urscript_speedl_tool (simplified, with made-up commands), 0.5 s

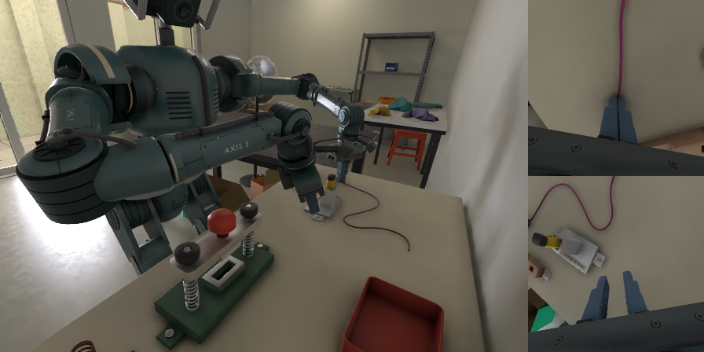R 114 272 490, 34 88 32, 15 28 -95, 22. L 273 344 795, 0 100 -1, -90 0 -43, 0. Base. Camera 356, 1 40 92, 100 -3 0

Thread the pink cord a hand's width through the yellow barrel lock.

right: speedl(in_tool([0.000, 0.000, 0.000, 0.00, 0.00, 0.00]), a=5)
right: rq_move(205)
left: speedl(in_tool([0.035, 0.012, -0.088, -0.01, -0.06, -0.09]), a=5)
left: rq_move(255)
set_base([0.000, 0.000, 0.000])
